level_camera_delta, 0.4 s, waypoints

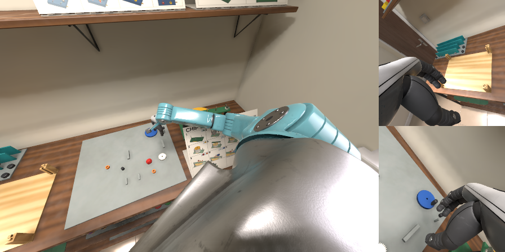R -166 534 454, 1 100 0, -56 0 83, 47, tips 15 16 124, 24 78 125, 6 78 125. L -558 240 -121, 0 100 0, 89 0 -45, 60, tips 15 -9 125, 23 -84 126, 7 -85 126. Base. Head -49 48. Camera 704, 0 74 67, 100 0 0

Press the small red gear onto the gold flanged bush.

R442549414500493501499t500500500i500500500m500499500 L500500500500500500501t500500500i500500500m500500500
